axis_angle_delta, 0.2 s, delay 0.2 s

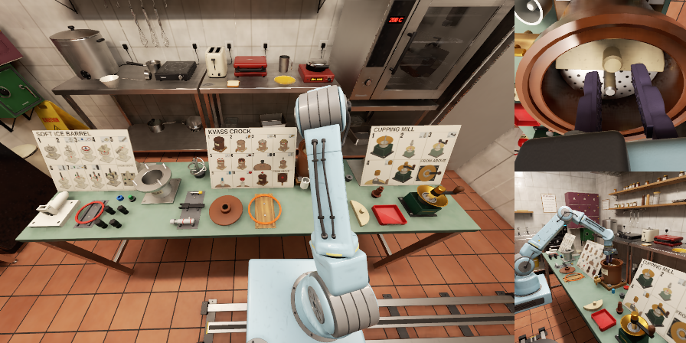R 625 -69 181, -1 -1 -100, 96 27 -1, 26. Base. Head 0 49. Camera 18 185 722, 66 0 -75, 0 -100 0

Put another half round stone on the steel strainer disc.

position: -4.5 -3.6 3.7; rotation: -0.01 -0.02 -1.00 9.2; gripper: 4.4
base: 0.0 0.0 0.0
